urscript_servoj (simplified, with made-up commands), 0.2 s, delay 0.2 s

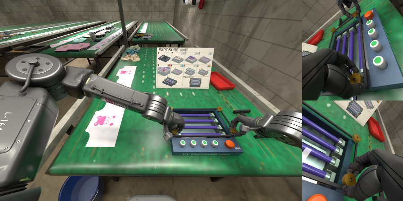R joints 89 102 -90 141 57 -68 61, 378 -372 73, 0 0 -100, 96 -27 0, 23, tips 13 21 104, 21 55 106, 5 58 106, -9 36 47, -19 35 43. L joints 109 16 -108 119 70 -42 51, 379 -103 74, 0 0 -100, -42 91 0, 22, tips 18 -23 104, 20 -58 105, 3 -56 105, -9 -35 47, -18 -35 42. Torso joints 598. Base. Head 0 42. Camera 137 -1 475, 74 0 -67, 0 -100 0
right: servoj([1.5465, 1.7839, -1.5774, 2.4597, 0.9934, -1.1920, 1.0634])
right: rq_move(183)
right: set_thumb([0.013, 0.021, 0.104])
right: set_index([0.021, 0.055, 0.106])
right: set_middle([0.005, 0.058, 0.106])
right: set_ring([-0.009, 0.036, 0.047])
right: set_little([-0.019, 0.035, 0.043])
left: servoj([1.8966, 0.2750, -1.8926, 2.0798, 1.2204, -0.7360, 0.8907])
left: rq_move(186)
left: set_thumb([0.018, -0.023, 0.104])
left: set_index([0.020, -0.058, 0.105])
left: set_middle([0.003, -0.056, 0.105])
left: set_ring([-0.009, -0.035, 0.047])
left: set_little([-0.018, -0.035, 0.042])
set_torso([0.598])
set_base([0.000, 0.000, 0.0000])
set_head([0.0005, 0.7316])

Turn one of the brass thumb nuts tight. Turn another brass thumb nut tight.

right: servoj([1.5499, 1.7813, -1.5718, 2.4575, 1.0009, -1.2004, 1.0618])
right: rq_move(132)
right: set_thumb([0.013, 0.015, 0.104])
right: set_index([0.021, 0.066, 0.105])
right: set_middle([0.005, 0.066, 0.105])
right: set_ring([-0.009, 0.034, 0.051])
right: set_little([-0.018, 0.033, 0.046])
left: servoj([1.8983, 0.2754, -1.8917, 2.0764, 1.2291, -0.7335, 0.8810])
left: rq_move(135)
left: set_thumb([0.014, -0.013, 0.104])
left: set_index([0.020, -0.064, 0.105])
left: set_middle([0.005, -0.064, 0.105])
left: set_ring([-0.009, -0.035, 0.051])
left: set_little([-0.018, -0.033, 0.046])
set_base([0.000, 0.000, -0.0002])
set_head([-0.0017, 0.7315])
